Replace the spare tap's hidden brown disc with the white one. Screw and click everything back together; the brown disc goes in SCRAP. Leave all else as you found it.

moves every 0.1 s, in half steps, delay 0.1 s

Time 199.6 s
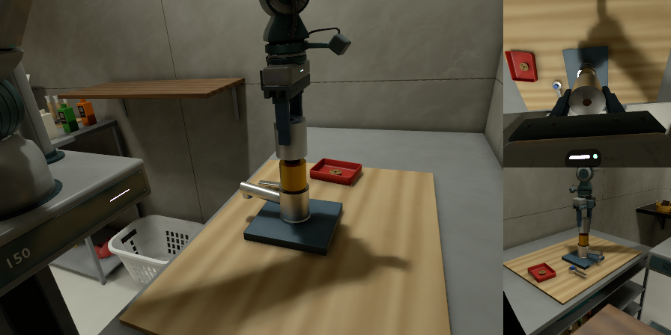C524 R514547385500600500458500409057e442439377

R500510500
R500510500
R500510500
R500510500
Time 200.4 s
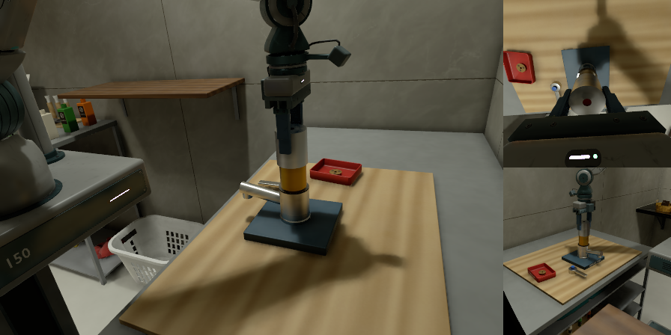C524 R514551385500600500458500409057e444441377

R499510498
R500510500
R500512500
R498512501
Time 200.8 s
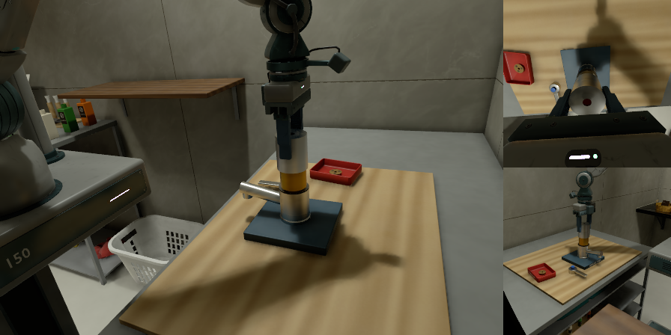C524 R514554385500600500458500409057e445442377

R500510500
R500510500
R500510500
R499510498
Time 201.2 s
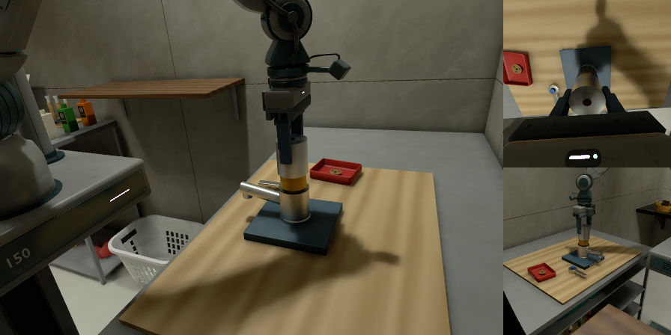C524 R514556385500600500458500409057e446443377

R499510498
R500510500
R500510500
R500510500
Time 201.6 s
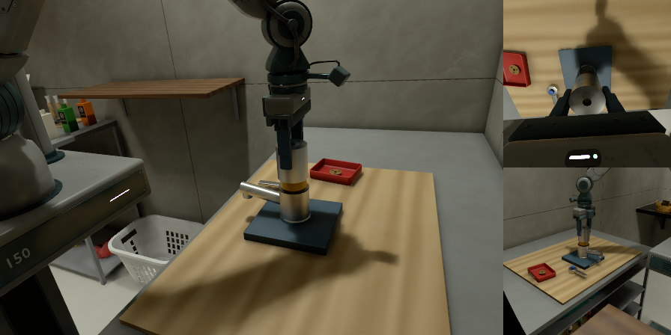C524 R514559385500600500458500409057e447444377

R500510500
R500510500
R498510501
R500510500
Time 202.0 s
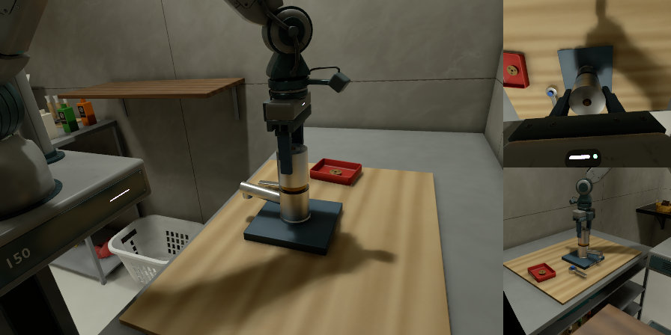C524 R514561385500600500458500409057e448445378

R500510500
R500510500
R500510500
R499510498
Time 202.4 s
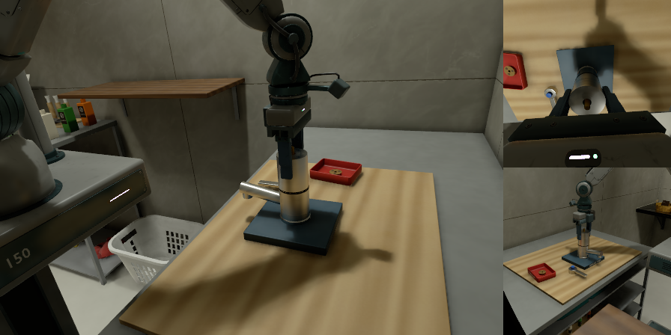C524 R514564385500600500458500409057e450446378

R499510498
R500500500
hold
hold
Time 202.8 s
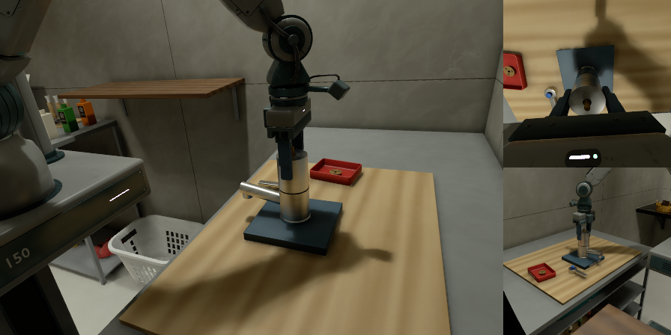C524 R514564385500600500458500409057e450446378

hold
hold
hold
R499500498500500500511
hold
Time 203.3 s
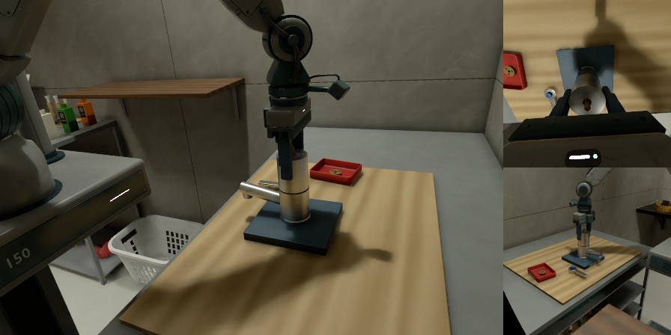C524 R514564386500600500458500409057e450446378

hold
hold
R500496500
R500484500
R500470500
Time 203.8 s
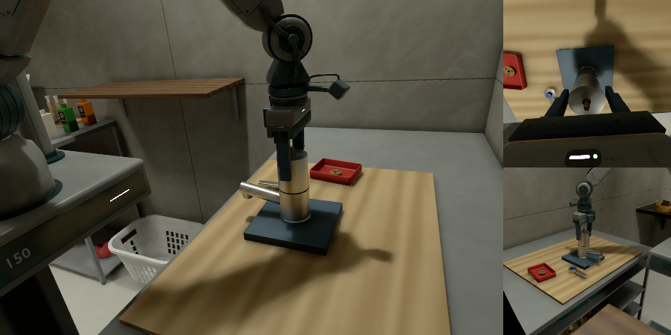C524 R514563385500600500458500409068e450446378

R500450500
R499434503
R500428512
R501438530
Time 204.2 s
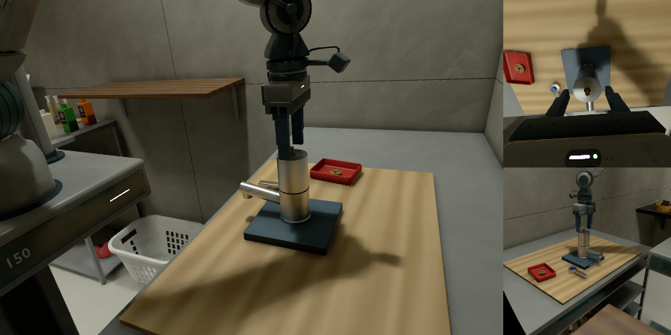C524 R514551386500600500458500409068e444442377

R503470556
R504502577500500500487
R505526583
R504542577
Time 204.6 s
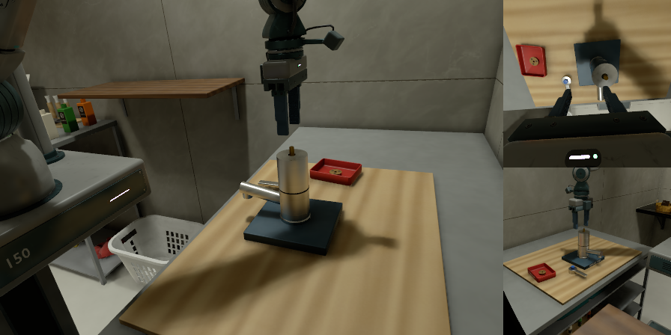C524 R515547399500600500458500409055e442440381

R505560567
R504572558
R502580555
R501578548
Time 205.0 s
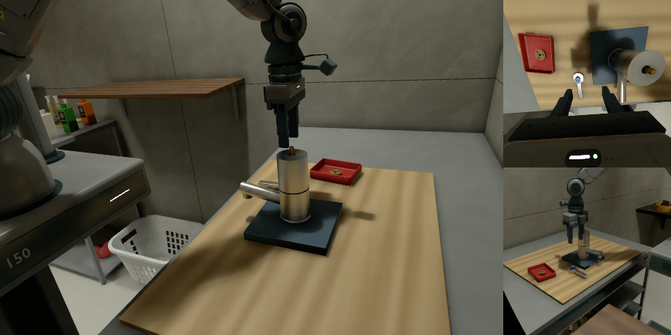C524 R516558412500600500458500409055e449447389

R503570536
R502560522
R499544510
R499528503
